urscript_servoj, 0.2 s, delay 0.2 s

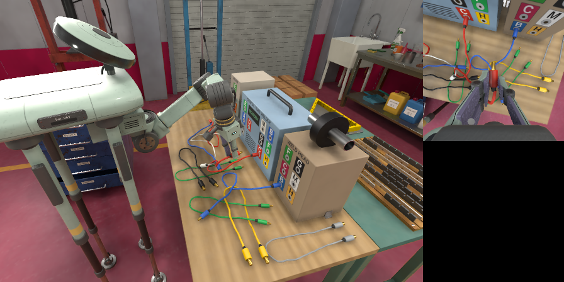R joints 3 121 65 102 67 111 69, 453 -367 1054, 26 0 -97, -4 -100 -1, 17. Torso joints 564. Base. Camera 63 -882 1549, 41 71 -57, 86 -50 0
servoj([0.0586, 2.1171, 1.1317, 1.7855, 1.1733, 1.9327, 1.2058])
rq_move(220)
set_torso([0.564])
set_base([0.000, 0.000, 0.0000])

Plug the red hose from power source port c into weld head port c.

servoj([0.2733, 2.1060, 1.2216, 1.5869, 1.2740, 1.9076, 1.4331])
rq_move(255)
set_torso([0.563])
set_base([0.000, 0.000, -0.0001])
